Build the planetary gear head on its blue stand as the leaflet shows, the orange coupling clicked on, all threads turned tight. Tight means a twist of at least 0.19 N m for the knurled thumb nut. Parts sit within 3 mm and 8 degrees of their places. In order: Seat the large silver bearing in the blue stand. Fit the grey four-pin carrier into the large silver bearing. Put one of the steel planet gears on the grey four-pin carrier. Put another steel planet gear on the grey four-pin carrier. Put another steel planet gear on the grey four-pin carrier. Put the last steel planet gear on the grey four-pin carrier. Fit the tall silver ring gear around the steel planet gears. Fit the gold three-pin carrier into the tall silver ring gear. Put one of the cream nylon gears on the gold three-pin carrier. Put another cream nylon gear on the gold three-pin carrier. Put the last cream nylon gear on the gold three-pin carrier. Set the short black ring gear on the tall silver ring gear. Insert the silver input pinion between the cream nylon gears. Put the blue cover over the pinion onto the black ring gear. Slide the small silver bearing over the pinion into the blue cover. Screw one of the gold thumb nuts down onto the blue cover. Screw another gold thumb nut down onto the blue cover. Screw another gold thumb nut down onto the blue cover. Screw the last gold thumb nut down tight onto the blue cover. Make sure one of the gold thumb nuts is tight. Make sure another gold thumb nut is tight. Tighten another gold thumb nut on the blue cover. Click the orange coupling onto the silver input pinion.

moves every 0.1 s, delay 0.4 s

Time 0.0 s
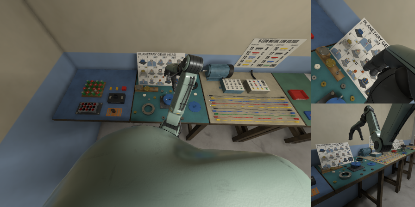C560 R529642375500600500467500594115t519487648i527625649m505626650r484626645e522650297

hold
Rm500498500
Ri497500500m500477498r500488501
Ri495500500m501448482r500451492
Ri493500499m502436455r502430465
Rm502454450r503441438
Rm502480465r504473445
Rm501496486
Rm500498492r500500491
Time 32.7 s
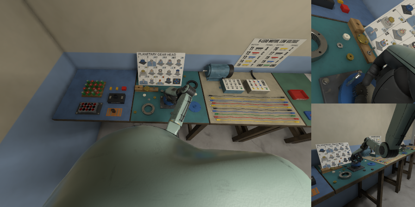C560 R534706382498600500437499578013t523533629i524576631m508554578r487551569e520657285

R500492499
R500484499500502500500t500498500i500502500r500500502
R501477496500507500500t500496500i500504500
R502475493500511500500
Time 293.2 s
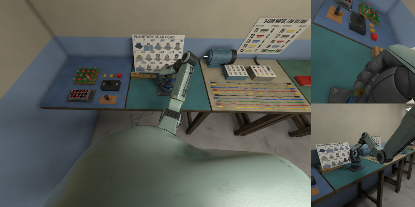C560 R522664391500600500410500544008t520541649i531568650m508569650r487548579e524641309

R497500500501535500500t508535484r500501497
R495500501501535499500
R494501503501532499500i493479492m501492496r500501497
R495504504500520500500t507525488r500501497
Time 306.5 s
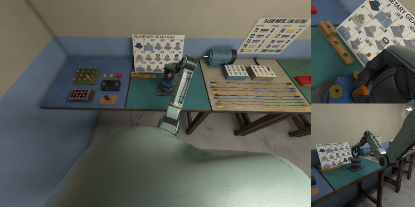C560 R530660398498600502462497592011t520541648i531571650m508572650r486552567e522647302

Rt503528489i497486495m499487494
R499500500t501510497i499495498m499495498
R500502500t500499500i501500500m499500500
R500502499i500501500m500501500
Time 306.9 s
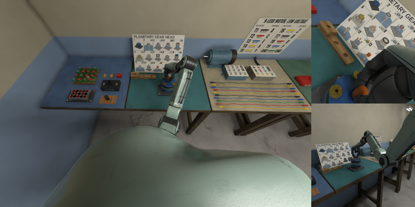C560 R530660398498600502462497592011t520541648i531571650m508572650r486552567e522647302

Ri500501500
Rt500500499i500501500m501501500
R500499500t500498500i500503500m501503500
R500495500t500493500i500508500m500507500r500498504
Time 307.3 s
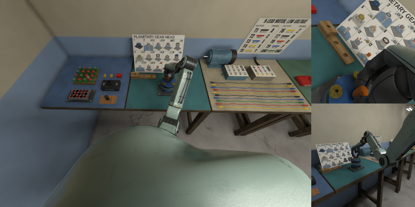C560 R530660399498600502462497592014t519539649i532572650m507573650r486552567e522647302

R500488500t500490500i500512499m500511499r501497507
R500476500t500489500i499511499m500511499r501497509
R500467500t500490500i499510500m500510500r500499507
R500463500t500490500i499509500m500509500r500500505
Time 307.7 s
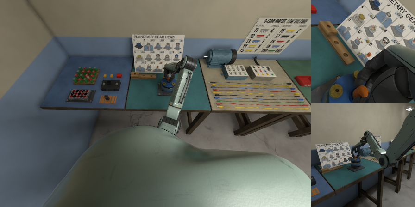C560 R530660398498600502462497592018t519537648i532575650m508576650r486552567e522647302

R499464500t500490500i499509500m500509500r500500503
R499472500m500505500r500500502
R500483500
R500493500
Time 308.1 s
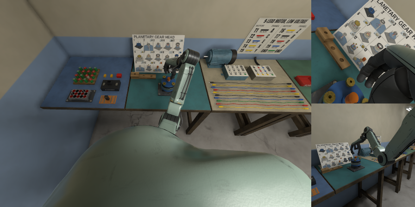C560 R530649398498600502462497592045t519525648i531588650m508589649r486549577e523644306

hold
R500500500
hold
hold
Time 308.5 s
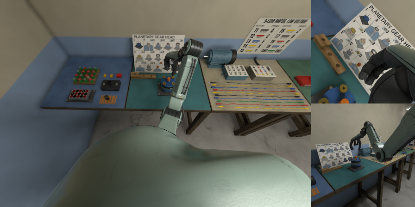C560 R530638398498600502462497592060t519516648i530596650m508595649r486549579e525639311

hold
hold
hold
hold
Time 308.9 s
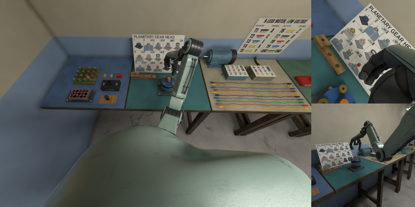C560 R530638398498600502462497592060t519516648i530596650m508595649r486549579e525639311

hold
hold
hold
hold
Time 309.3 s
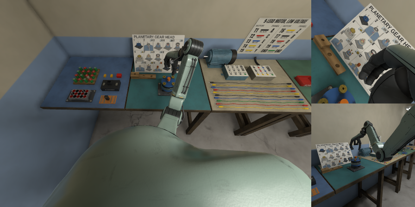C560 R530638398498600502462497592060t519516648i530596650m508595649r486549579e525639312

done
